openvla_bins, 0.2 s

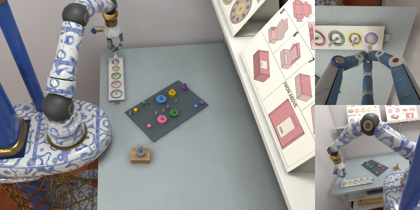R -221 -289 1703, 0 66 75, 40 -69 61, 3, tips 0 -7 146, 8 5 146, -9 6 146. Base. Camera 1220, 0 -65 -76

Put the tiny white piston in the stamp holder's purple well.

125 135 146 128 128 128 0 128 128 128 128 128 128 128 128 128 128 128 128
